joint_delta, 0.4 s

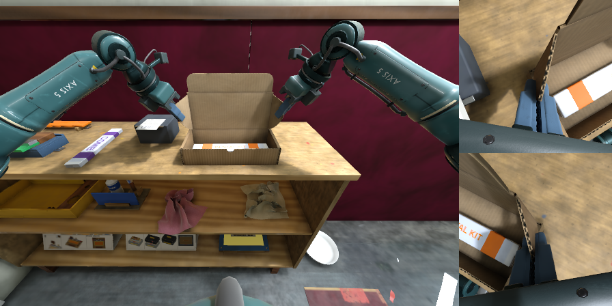R joints 98 38 -67 83 -91 87 6, 581 -159 130, 40 32 -86, 63 -77 1, 2. L joints 94 41 -65 89 -95 83 10, 577 156 122, 46 -34 -82, -61 -79 -1, 2. Torso joints 191. Base. Head 0 34. Camera 118 0 297, 83 0 -56, 0 -100 0

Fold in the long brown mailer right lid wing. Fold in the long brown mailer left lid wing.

R518493470569424511725498 L513496470585393509732498 B500500500
